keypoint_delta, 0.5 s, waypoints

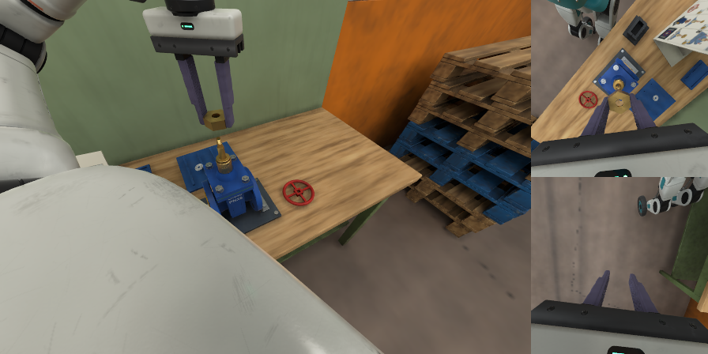R 650 197 -219, 0 100 0, -44 0 90, 45. L -102 197 336, -1 100 0, -98 -1 18, 46. Base. Head 40 49. Camera 1325, 0 75 66, 100 0 0

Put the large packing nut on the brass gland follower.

R500500500 L498560487506501497495500499
